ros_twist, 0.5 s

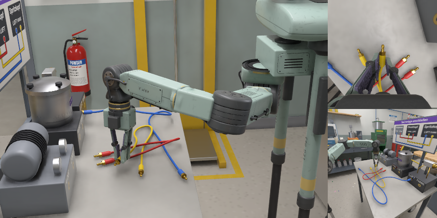R 681 100 903, 3 9 -100, 91 -40 0, 15. Base. Camera 589 1200 1503, -4 -92 -38, -100 5 -3

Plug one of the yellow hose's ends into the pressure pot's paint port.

twist: {linear: {x: 0.001, y: 0.000, z: 0.000}, angular: {x: 0.00, y: 0.00, z: -0.04}}
gripper: {position: 0.000}
cmd_vel: {linear: {x: 0.000, y: 0.000}, angular: {z: 0.000}}
